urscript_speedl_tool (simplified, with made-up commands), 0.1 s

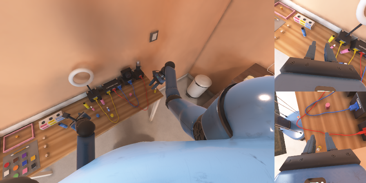R 126 746 524, -53 81 -25, -44 -1 90, 34. L -373 645 215, -62 64 45, 58 0 81, 31. Base. Camera 1656, 0 85 53, 100 0 0

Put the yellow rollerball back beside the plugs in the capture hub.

right: speedl(in_tool([-0.089, -0.048, -0.050, 0.37, -0.46, -0.67]), a=5)
right: rq_move(163)
left: speedl(in_tool([0.000, 0.000, 0.000, 0.00, 0.00, 0.00]), a=5)
left: rq_move(171)
set_base([0.000, 0.000, 0.00])
